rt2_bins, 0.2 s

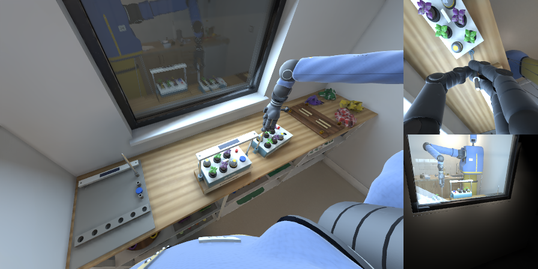R 665 -546 258, -1 0 -100, -96 29 1, 0, tips 0 -8 175, 15 4 177, -15 7 177. Base. Camera 134 -27 884, 66 -14 -74, -21 -98 0

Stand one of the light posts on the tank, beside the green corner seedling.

0 128 128 126 128 128 128 255 128 128 128 128 128 128 128 128 128 128 128 128
